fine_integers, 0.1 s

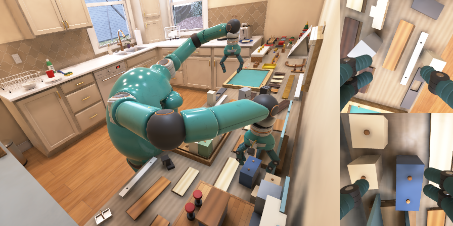R 515 -221 129, 1 0 -100, -95 31 -1, 67, tips 0 -43 145, 12 42 147, -12 42 147. L 400 357 280, 0 0 -100, -100 -1 0, 59, tips 0 38 145, 12 -37 147, -12 -37 146. Base. Camera 439 -715 639, -35 79 -51, 93 33 -13
51528,-22082,12928,-18483,25364,-83,6716,0,-4274,14526,1151,4153,14656,-1152,4153,14650,39993,35701,28024,22299,-22122,78,5862,0,3847,14541,1152,-3726,14670,-1151,-3725,14641,0,0,0

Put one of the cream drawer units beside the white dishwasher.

53073,-22993,12915,-18481,25369,-76,6807,0,-4302,14526,1152,4188,14658,-1151,4189,14652,40044,35643,28003,22298,-22122,74,5915,0,3874,14544,1152,-3759,14674,-1151,-3758,14644,-16,24,0
